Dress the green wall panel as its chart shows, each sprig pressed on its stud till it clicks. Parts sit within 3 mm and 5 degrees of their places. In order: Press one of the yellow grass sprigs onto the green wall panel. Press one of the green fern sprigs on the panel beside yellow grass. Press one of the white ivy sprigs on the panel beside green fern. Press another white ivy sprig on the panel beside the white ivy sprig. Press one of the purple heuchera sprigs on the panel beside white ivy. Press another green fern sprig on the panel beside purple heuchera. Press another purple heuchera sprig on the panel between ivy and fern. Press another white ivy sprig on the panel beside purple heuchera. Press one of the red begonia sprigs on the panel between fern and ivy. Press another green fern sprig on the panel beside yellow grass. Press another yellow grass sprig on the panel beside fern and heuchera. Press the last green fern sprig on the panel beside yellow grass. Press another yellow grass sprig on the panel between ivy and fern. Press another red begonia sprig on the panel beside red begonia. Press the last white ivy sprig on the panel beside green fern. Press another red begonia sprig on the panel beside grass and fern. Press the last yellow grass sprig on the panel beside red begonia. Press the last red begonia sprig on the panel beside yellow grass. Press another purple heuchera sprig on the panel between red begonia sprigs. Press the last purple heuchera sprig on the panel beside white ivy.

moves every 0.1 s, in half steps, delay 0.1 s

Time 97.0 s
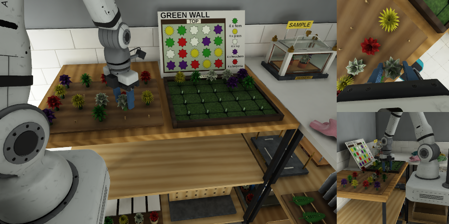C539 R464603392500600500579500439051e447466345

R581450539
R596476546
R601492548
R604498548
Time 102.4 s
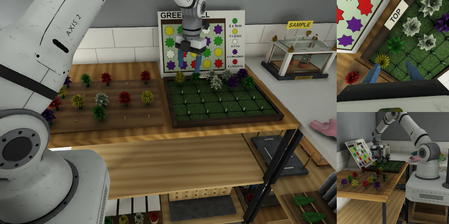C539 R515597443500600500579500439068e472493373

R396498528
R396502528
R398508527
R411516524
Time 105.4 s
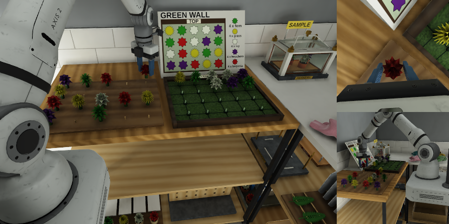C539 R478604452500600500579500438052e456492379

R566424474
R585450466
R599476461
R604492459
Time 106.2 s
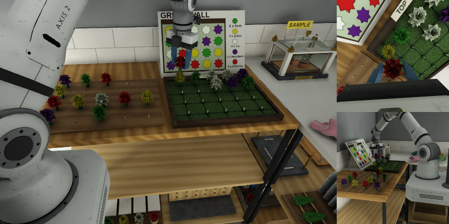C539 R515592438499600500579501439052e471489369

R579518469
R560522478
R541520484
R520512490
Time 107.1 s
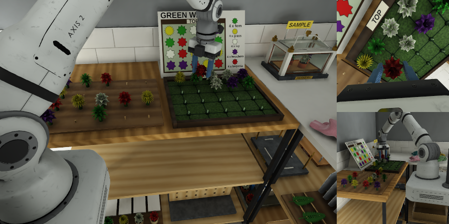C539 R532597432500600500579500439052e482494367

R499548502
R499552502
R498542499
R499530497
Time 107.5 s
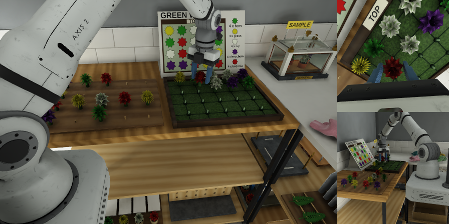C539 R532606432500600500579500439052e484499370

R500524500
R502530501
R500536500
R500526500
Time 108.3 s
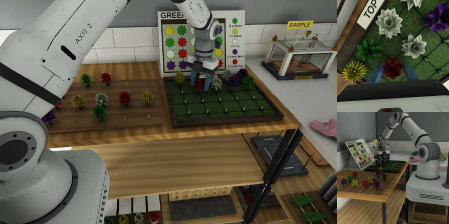C539 R532612432500600501579501438052e485501371

hold
hold
R500494500498500499516
hold
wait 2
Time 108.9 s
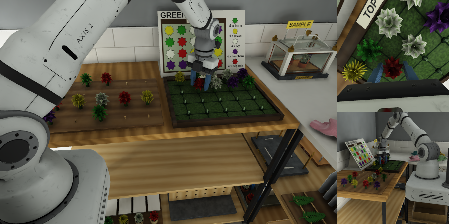C539 R532612432499600500579501438052e485501371

hold
hold
hold
hold
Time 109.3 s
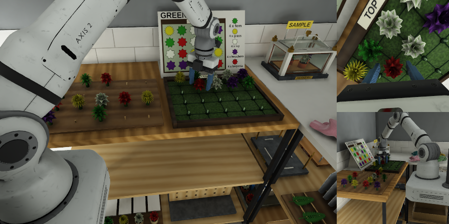C539 R532611432500600500579500439068e485501371

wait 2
R500478500
R497456501
R479442501
R456442503
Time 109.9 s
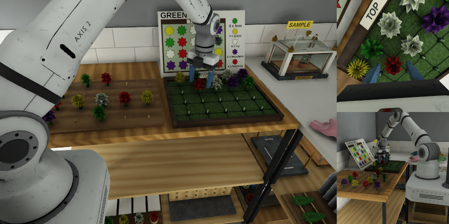C539 R532605432500600500579500438068e482496369

R429456510
R408474511
R398490513
R396496512
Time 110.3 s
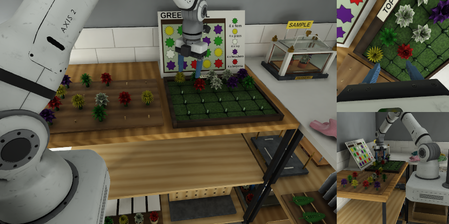C539 R518597433500600500579500438068e474489368

R396498512
R396498512
R396500512
R395500511
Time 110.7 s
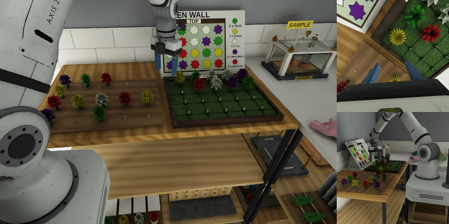C539 R492597436500600500579500438068e460483368

R396500512
R396500512
R396500512
R396498512
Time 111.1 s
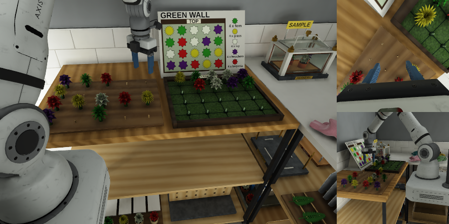C539 R472597438500600499579499438068e452481369

R396498512
R396500512
R396500512
R395500511
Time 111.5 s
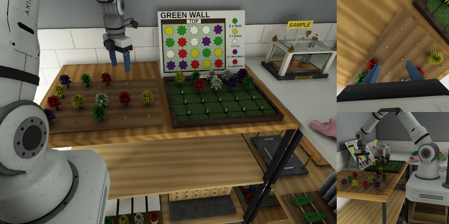C539 R450597441501600499579499438068e441480369

R396504512
R399508511
R408516511
R422518509
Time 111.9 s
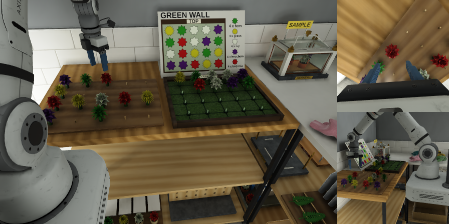C539 R427598443501600499579499438068e431481371

R441518507
R458516504
R479508503
R493502501
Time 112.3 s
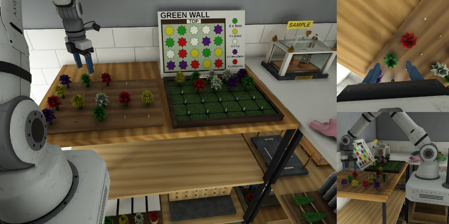C539 R413602445501600499579499438068e424484374

hold
R501500498502500501500
hold
hold
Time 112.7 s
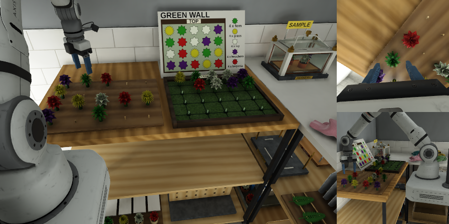C539 R413602445500600500579500438068e424484374

R500522500
R498544499
R498554499
R500550500500500500492
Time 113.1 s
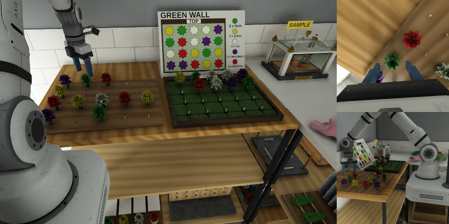C539 R413607445500600500579500438068e423486376

R500538500
R500522500
R500508500
hold
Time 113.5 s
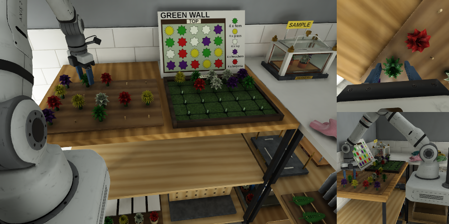C539 R413615445500600500579500438060e423490380

hold
R500500500500500500480
hold
hold
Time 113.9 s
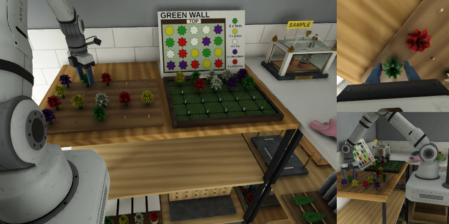C539 R413615445500600500579500438054e423490381

hold
hold
hold
R500482500
R501460498
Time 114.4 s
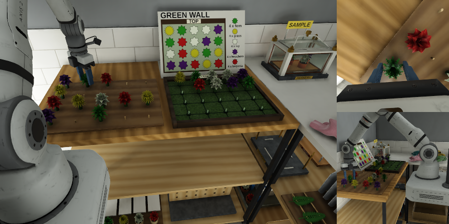C539 R413615445500600500579500438052e423490381

R508440497
R518428495
R540422495
R562426490
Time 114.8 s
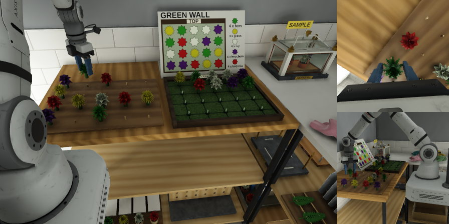C539 R417600444500600500579500439052e426482372

R584446487
R598470485
R603488483
R606498482
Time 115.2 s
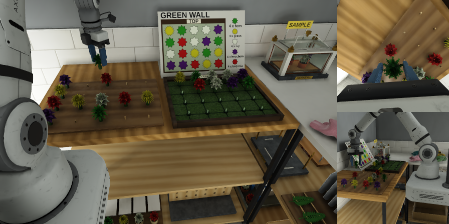C539 R437592441499600500579501438052e435477367

R606500482
R606500482
R606500482
R606500482
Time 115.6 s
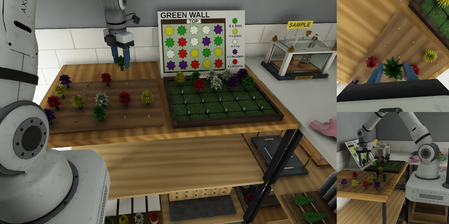C539 R457592438499600500579501438052e443477365

R605500484
R605498484
R606500482
R606500482
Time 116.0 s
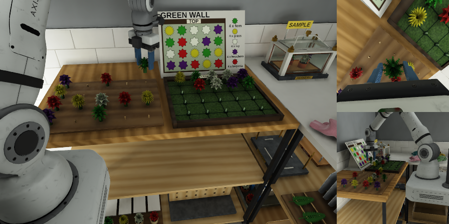C539 R480592435499600500579501438052e453478364

R606500482
R603502483
R594512485
R579518487
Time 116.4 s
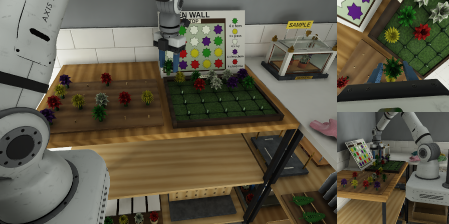C539 R505593431499600500579501438052e467483364

R558522490
R541520493
R521512497
hold
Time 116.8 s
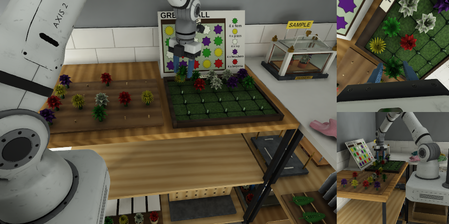C539 R515597430499600500579501439052e473486365

hold
hold
R501526498
R499550497
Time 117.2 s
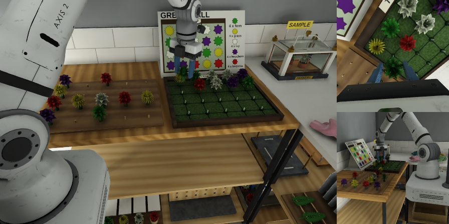C539 R515597430500600500579500438052e473486365

R500554500
R500542500
R498530499
R500526500
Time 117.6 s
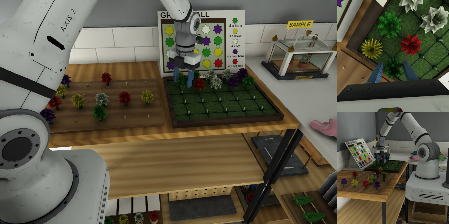C539 R515609429500600500579500438052e475491369

R500530500
R498536499
R500526500
R498522499
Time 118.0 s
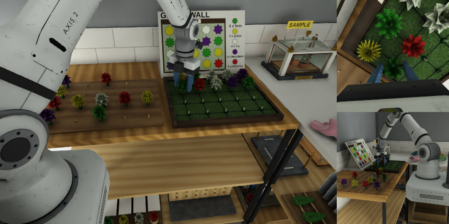C539 R515612429501600500579500438052e476493371

R498510499499500502500
R498498499
R498494499
hold
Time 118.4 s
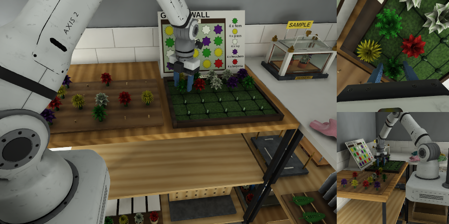C539 R515612429501600500579499438052e476493370

hold
R498494499501500503516
hold
hold
hold
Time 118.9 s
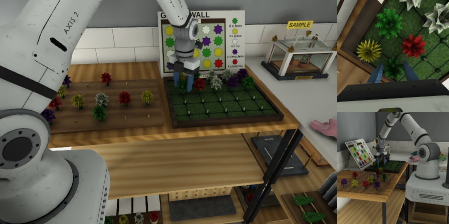C539 R515611429501600500579499438061e476492370

hold
hold
hold
R500500500
hold
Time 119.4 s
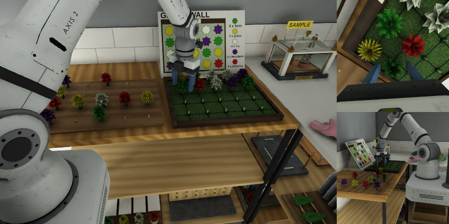C539 R515611429500600500579500438068e476492370

hold
R500478500
R498456499
R484444492501500498500
R464444483
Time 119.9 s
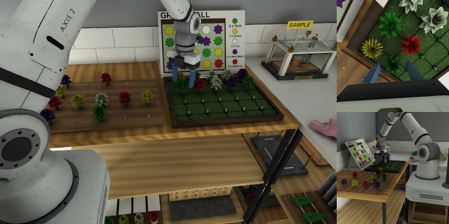C539 R515605429500600500579500438068e475490368

R440456473504500497500
R421474466506500496500
R412492462506500496500
R412504462504500497500
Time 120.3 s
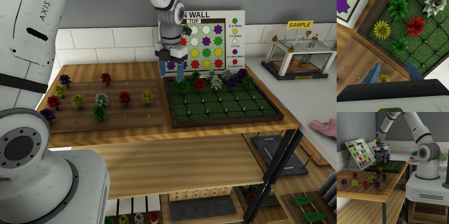C539 R500597423503600504579500438068e465479361

R422514465504500497500
R432520470504500497500
R447520477503500499500
R463514484
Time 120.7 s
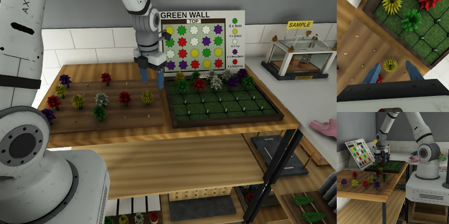C539 R483601415505600507579500438068e455473355

R482508491
hold
hold
R500500500
R500504500
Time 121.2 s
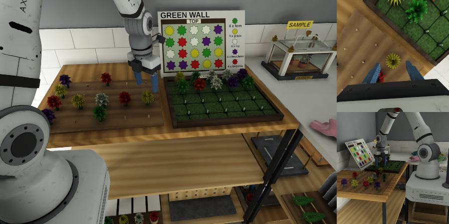C539 R481602414505600507579500438068e454472355

R500522500
R501542498
R500552500
R498550499500500500492
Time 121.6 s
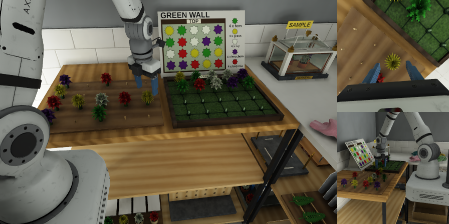C539 R481608414505600506579500438068e457476360

R498538499
R500522500
R501510498
hold
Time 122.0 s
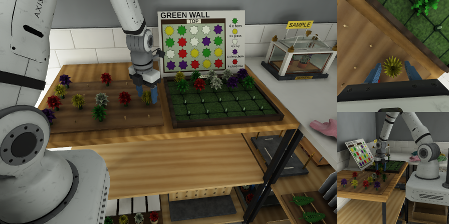C539 R481615414505600506579500438060e458479364

R500500500
R500500500500500500480
hold
hold
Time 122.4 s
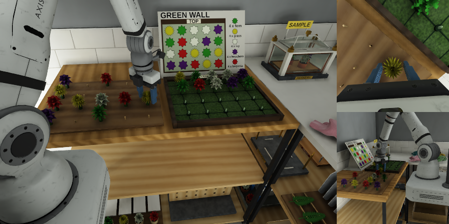C539 R481616414505600506579500438052e458479364

R500498500
hold
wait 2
R500482500
R502460501
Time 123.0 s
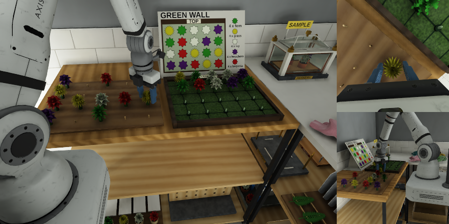C539 R481615414505600506579500438052e458479364

R507440499
R518428500
R541422502
R564424504
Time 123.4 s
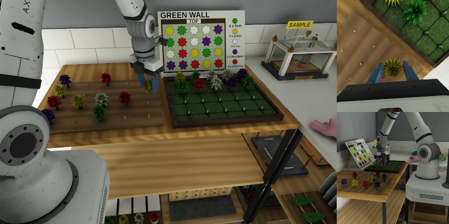C539 R484602414505600507579500438052e456473356

R588448507
R601472506
R608490505
R610498506
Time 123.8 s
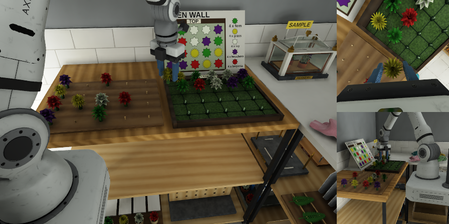C539 R503592415504600507579501438052e461472352

R610500506
R609500508
R609500508
R610500506
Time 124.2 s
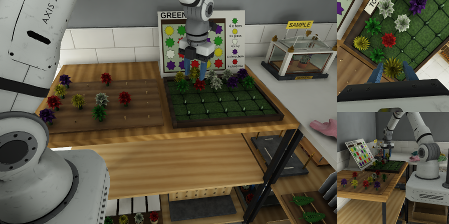C539 R527592417504600507579501438052e473479355

R610502506
R610500506
R608500505
R607500507
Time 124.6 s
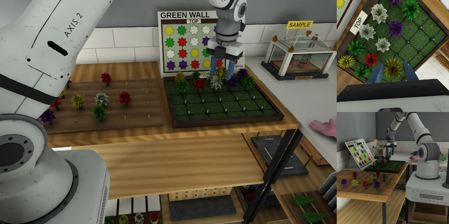C539 R551592419504600507579501438052e487490358

R609502508
R607504507
R595512506
R582518504
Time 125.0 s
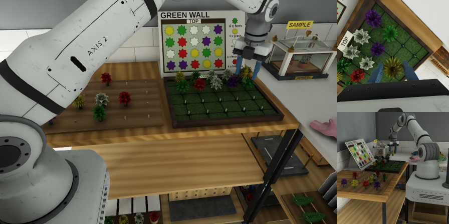C539 R574592421504600507579501438052e500506361

R563522503
R543520503
R521510503
R506502501
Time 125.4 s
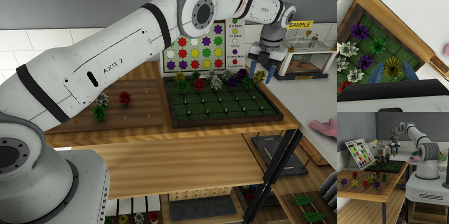C539 R586597422504600507579501439052e510525363

R500500500501500498500
hold
hold
R502524501
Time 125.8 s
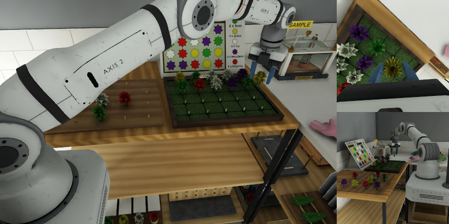C539 R586597422505600507579500439052e510524363

R502550501
R502556501
R500542500
R500528500
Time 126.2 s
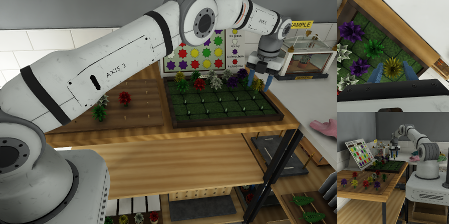C539 R587606422505600507579500439052e511528363

R500524500
R500530500
R500534500
R500524500
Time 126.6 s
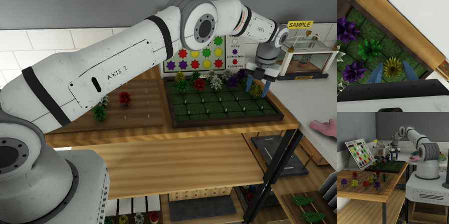C539 R587612422505600507579500439052e511531364

hold
R500508500
R500496500
R500492500
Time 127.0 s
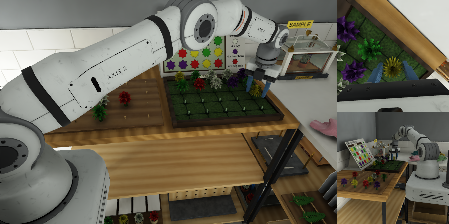C539 R587612422505600508579501438052e512531364

hold
hold
R500492500499500497516
hold
hold
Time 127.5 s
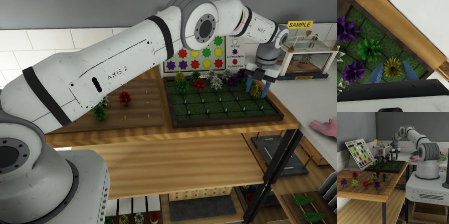C539 R587612422505600508579501438052e511530364

hold
hold
hold
hold
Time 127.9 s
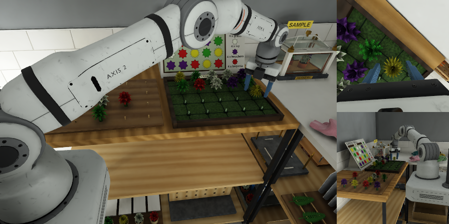C539 R587611422505600507579500439068e511530364

hold
R500478500
R496454498
R478440494
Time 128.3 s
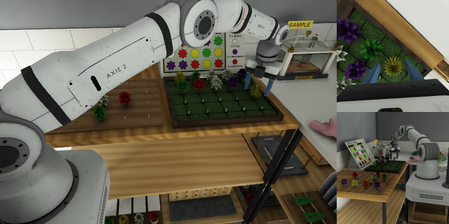C539 R587608422506600507579500439068e511529364

R454442489497500501500
R426456484
R403476480499500502500
R396488477499500502500
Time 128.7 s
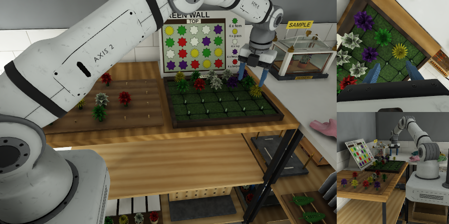C539 R574598419505600506579500438068e504512361

R394496476496500503500
R393500478
R393500478
R394498476498500504500
